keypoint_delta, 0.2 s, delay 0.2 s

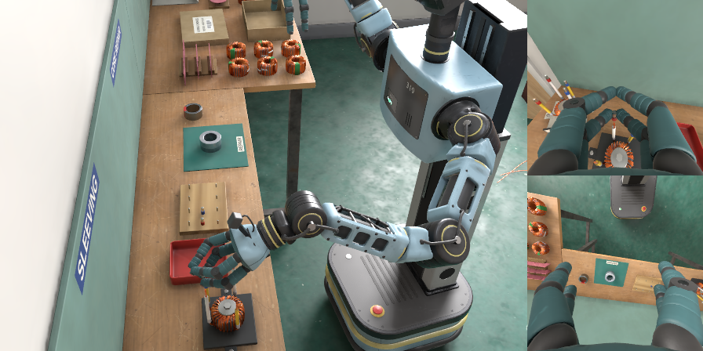R 59 625 1276, 0 100 0, 29 0 -96, 112, tips 19 -66 131, 19 66 131, -19 66 131, -19 -66 131. L -120 817 636, -87 42 -26, -29 -1 96, 0, tips 19 8 130, 19 -5 130, -19 -10 132, -19 8 132. Base. Camera 1817, 0 67 74, 100 1 0

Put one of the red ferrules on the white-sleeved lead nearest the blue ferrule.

R500500500500500500500500500 L500514500499500503501500495t500498499i500504498m500506497r500494497 B500500500
